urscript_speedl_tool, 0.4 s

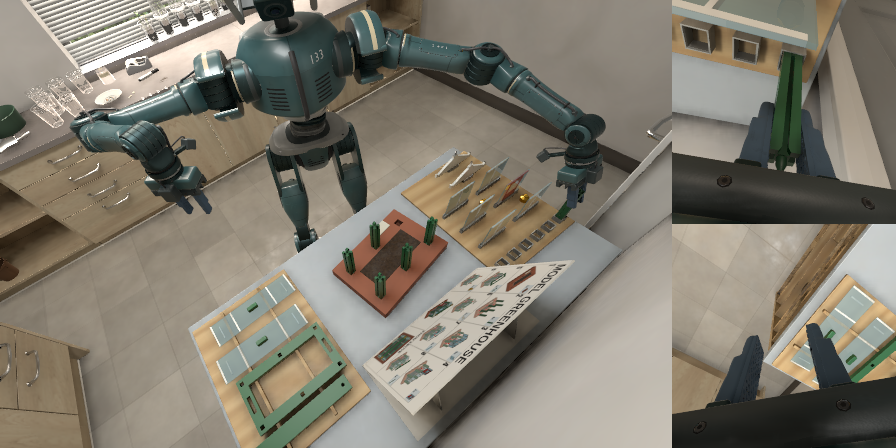R -417 548 471, 1 100 0, 100 -1 -9, 40. L 567 738 544, 21 93 -29, 82 0 58, 20. Base. Camera 1641, -11 81 58, 99 13 0

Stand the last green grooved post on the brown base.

speedl(in_tool([0.000, 0.000, 0.000, 0.00, 0.00, 0.00]), a=5) # right
rq_move(161) # right
speedl(in_tool([-0.013, 0.000, -0.034, 0.00, 0.00, 0.00]), a=5) # left
rq_move(255) # left
set_base([0.000, 0.000, 0.000])
